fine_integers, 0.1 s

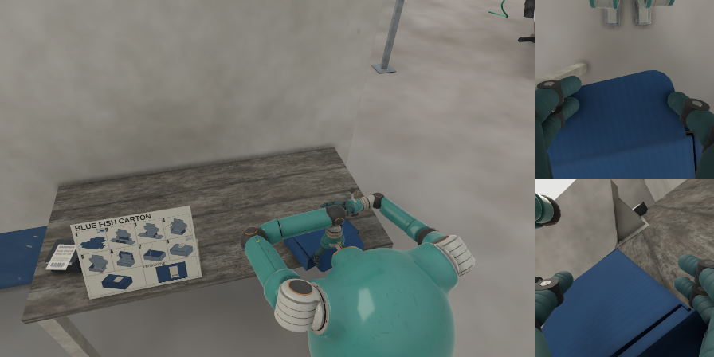R 510 -143 103, 7 100 -1, 85 -6 -53, 98, tips 0 -58 145, 12 57 147, -12 56 147. L 294 -36 89, -14 2 -99, 8 100 1, 84, tips 0 50 146, 12 -48 148, -12 -52 148. Base. Camera -324 462 1236, 68 -26 -69, -34 -94 2
51018,-14303,10299,-14654,-7497,-8368,9771,0,-5834,14525,1152,5696,14659,-1152,5599,14689,29434,-3603,8925,-1149,-30014,-161,8358,0,5032,14619,1152,-4835,14774,-1152,-5236,14799,0,0,0

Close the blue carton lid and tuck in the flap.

50868,-14179,10197,-14612,-7359,-8284,9550,0,-5888,14524,1152,5728,14655,-1152,5149,14788,28174,-3712,11602,-1232,-28444,-71,6269,0,4628,14509,1152,-4827,14721,-1152,-4989,14745,1,7,0
